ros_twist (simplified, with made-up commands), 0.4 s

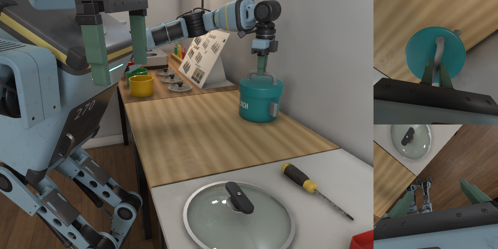R 401 -330 348, 0 0 -100, 0 -100 0, 110. L 600 350 176, 0 1 -100, 37 93 1, 13. Base. Camera 593 -689 438, -24 87 -43, 97 26 -2

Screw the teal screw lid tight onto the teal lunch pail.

right_twist: {linear: {x: 0.000, y: 0.000, z: 0.000}, angular: {x: 0.00, y: 0.00, z: 0.00}}
right_gripper: {position: 0.110}
left_twist: {linear: {x: -0.004, y: 0.003, z: -0.001}, angular: {x: 0.00, y: 0.00, z: 0.00}}
left_gripper: {position: 0.052}
cmd_vel: {linear: {x: 0.000, y: 0.000}, angular: {z: 0.000}}
